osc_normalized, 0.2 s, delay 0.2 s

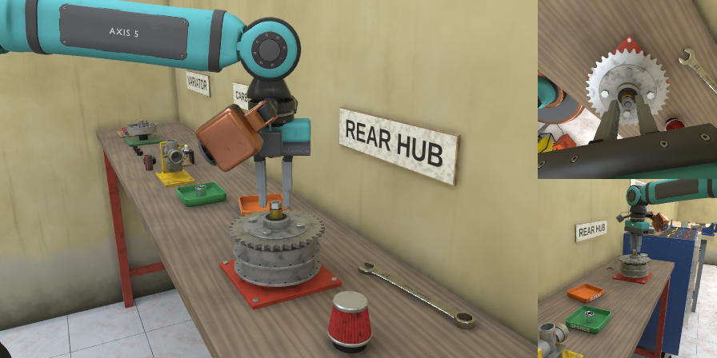R 612 -168 135, 0 0 -100, 93 -36 0, 25. Camera 421 -840 385, 25 92 -30, 96 -27 -3

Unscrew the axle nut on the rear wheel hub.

[0.001, 0.003, 0.001, 0.009, 0.005, -0.086, 0.54]
